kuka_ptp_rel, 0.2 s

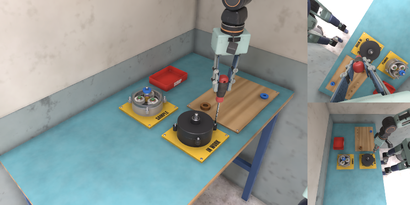R joints -8 10 -3 112 1 57 -135, 441 37 1098, 1 0 -100, 65 76 1, 31. Torso joints 418. Base. Camera 83 720 1583, 56 -57 -60, -72 -70 -1

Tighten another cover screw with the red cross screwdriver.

PTP_REL {A1 0.00, A2 0.35, A3 0.03, A4 0.23, A5 0.02, A6 -0.57, A7 0.02}
GRIP(0.0)
